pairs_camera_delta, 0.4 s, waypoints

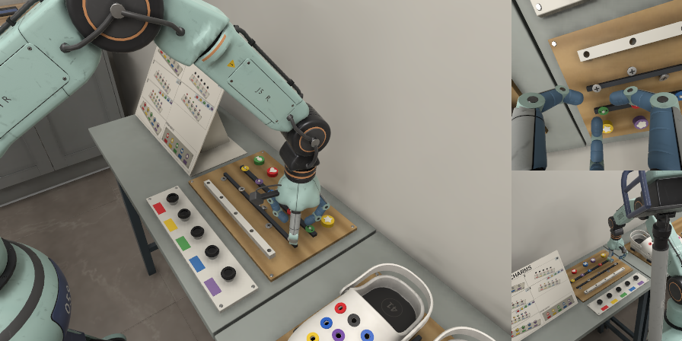R 86 123 794, 1 78 62, 18 -62 77, 42, tips 0 -29 133, 25 14 133, -25 15 133. Base. Camera 640, -2 -78 -63

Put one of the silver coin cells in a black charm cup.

position x=+0 y=+8 z=+6 rotation rx=+0.1 ry=+0.0 rz=+0.0 grip=-11 thumb thumb_x=+0 thumb_y=+6 thumb_z=+0 index index_x=-4 index_y=-2 index_z=+0 middle middle_x=+4 middle_y=-3 middle_z=+0
